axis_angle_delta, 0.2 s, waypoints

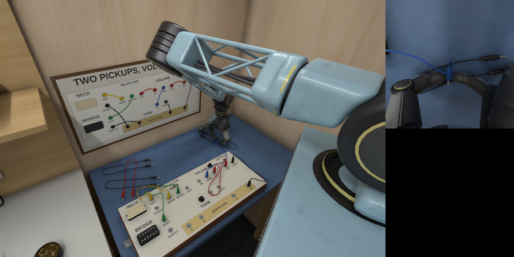R 540 -477 3, 0 1 -100, 94 -34 0, 18, tips 0 -22 157, 30 125 157, 0 19 160, -30 124 157. Base. Camera 182 341 724, 44 -68 -59, -84 -55 2

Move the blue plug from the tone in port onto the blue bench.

position: 0.0 0.0 -0.2; rotation: 0.57 0.82 -0.02 0.1; gripper: 1.1; thumb: 0.0 0.4 0.0; index: 0.0 -0.1 0.0; middle: 0.0 -0.4 0.0; ring: 0.0 0.0 0.0
base: 0.0 0.0 0.0
